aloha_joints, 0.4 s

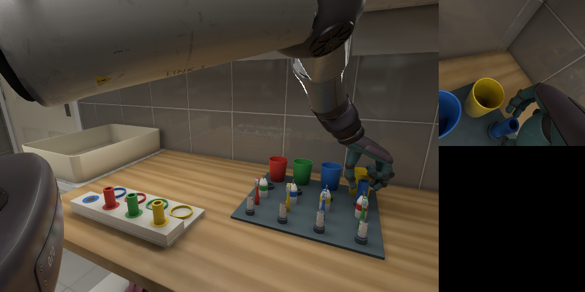R joints 8 81 51 50 83 -57 -96, 783 77 69, 0 0 -100, 85 -53 0, 36, tips 15 21 124, 23 72 125, 6 72 125, -10 40 66, -21 39 59. Torso joints 763. Base. Camera 196 -241 351, 46 84 -29, 87 -49 -3
[0.139, 1.420, 0.894, 0.874, 1.453, -0.998, -1.678, 0.38, 0.015, 0.021, 0.124, 0.023, 0.072, 0.125, 0.006, 0.072, 0.125, -0.010, 0.040, 0.066, -0.021, 0.039, 0.059, 0.763, 0.000, 0.000, 0.000]

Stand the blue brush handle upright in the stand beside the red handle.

[0.139, 1.421, 0.894, 0.874, 1.453, -0.998, -1.678, 0.17, 0.016, 0.030, 0.124, 0.021, 0.061, 0.125, 0.004, 0.061, 0.125, -0.010, 0.040, 0.067, -0.021, 0.039, 0.060, 0.763, 0.000, 0.000, 0.000]
